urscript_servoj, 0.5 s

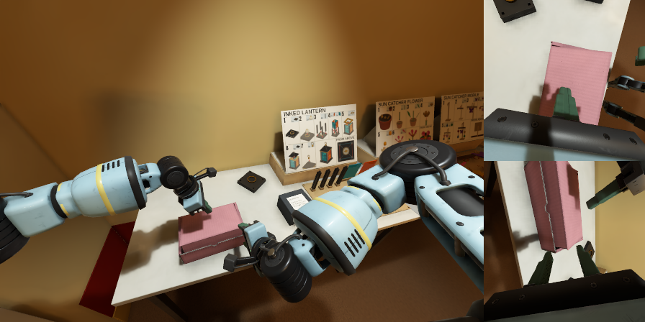R joints 112 24 -123 134 16 -77 21, 420 -49 902, 70 26 -66, 63 22 75, 46. L joints 102 30 -92 92 87 -64 -20, 529 66 899, 7 -33 -94, -99 -17 -2, 0. Torso joints 451. Base. Camera 173 -10 1379, 79 -9 -61, -12 -99 0
servoj([1.9504, 0.4242, -2.1532, 2.3317, 0.2847, -1.3517, 0.3681]) # right
rq_move(148) # right
servoj([1.7728, 0.5218, -1.6140, 1.6034, 1.5178, -1.1178, -0.3404]) # left
rq_move(255) # left
set_torso([0.451])
set_base([0.000, 0.000, 0.0000])

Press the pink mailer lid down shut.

servoj([1.9722, 0.6395, -2.1489, 2.1968, 0.1705, -1.1239, 0.2672]) # right
servoj([1.7354, 0.5420, -1.6889, 1.8097, 1.3504, -1.0980, -0.1098]) # left
set_base([0.000, 0.000, 0.0003])
